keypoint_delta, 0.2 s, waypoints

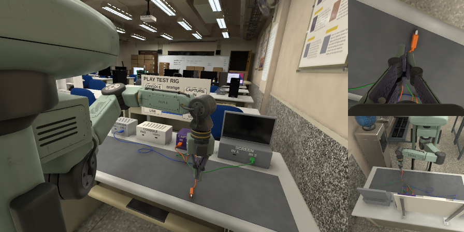R 101 352 482, 3 100 2, -100 3 1, 0. Base. Camera 435, 1 28 96, 100 -5 0

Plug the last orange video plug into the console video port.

R505504488498501492490500499 B500500500
